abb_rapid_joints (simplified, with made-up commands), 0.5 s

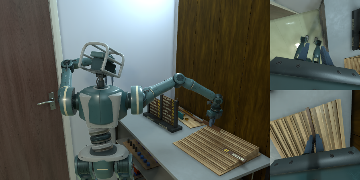R joints 124 55 109 61 55 69 -133, 178 -749 127, 16 8 -98, 46 -89 0, 7. L joints 122 11 -94 83 -59 96 -107, 416 -11 369, 0 0 -100, 0 -100 0, 36. Torso joints 399. Base. Camera -1359 -180 918, 95 -2 -32, -2 -100 -1
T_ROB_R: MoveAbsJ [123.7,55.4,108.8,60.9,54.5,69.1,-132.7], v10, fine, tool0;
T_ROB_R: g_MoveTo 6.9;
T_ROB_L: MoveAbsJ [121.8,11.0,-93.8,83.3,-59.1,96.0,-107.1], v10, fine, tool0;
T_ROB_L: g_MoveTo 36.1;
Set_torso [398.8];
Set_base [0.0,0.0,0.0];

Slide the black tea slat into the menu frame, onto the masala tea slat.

T_ROB_R: MoveAbsJ [130.0,29.0,94.1,85.9,62.2,72.6,-101.1], v300, fine, tool0;
T_ROB_R: g_MoveTo 0.0;
Set_base [-0.2,0.0,0.0];
